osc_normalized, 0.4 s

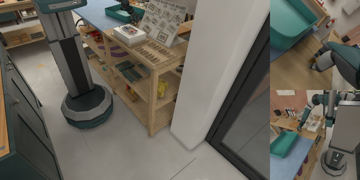R 0 683 877, 0 0 -100, -7 100 0, 9, tips 15 31 124, 16 65 125, 6 44 68. Base. Camera 1341 -216 1486, -61 39 -68, 57 82 -3

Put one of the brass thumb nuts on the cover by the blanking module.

[0.000, 0.003, 0.306, 0.000, 0.000, 0.000, 1.00, 0.000, 0.000, 0.000, 0.000, 0.000, 0.000, 0.001, 0.001, -0.027, 0.000, 0.000, 0.000]
